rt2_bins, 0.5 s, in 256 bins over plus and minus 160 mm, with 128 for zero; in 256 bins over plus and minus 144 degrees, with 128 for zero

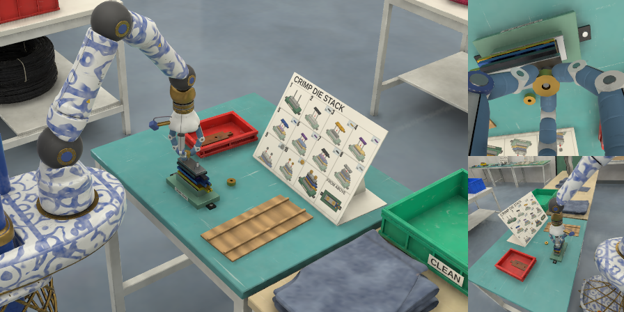R 451 33 120, 1 0 -100, 72 70 0, 20, tips 0 -17 144, 15 7 144, -16 12 145. Base. Camera -522 -1467 1279, 51 66 -55, 80 -60 1

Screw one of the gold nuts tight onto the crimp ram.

0 128 129 128 129 128 72 246 128 128 128 126 129 127 128 127 128 128 128 128
